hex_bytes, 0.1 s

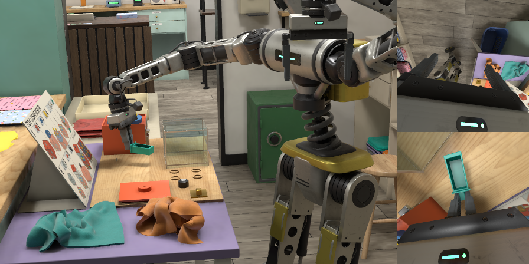R -254 624 2077, 18 98 -4, -39 4 -92, 11. L 234 254 1306, 0 100 0, -100 0 7, 110. Base. Camera 697, -1 27 96, 100 4 0

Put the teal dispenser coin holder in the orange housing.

80A73C7597D27BA9D7FFF800800800800800800000800800800
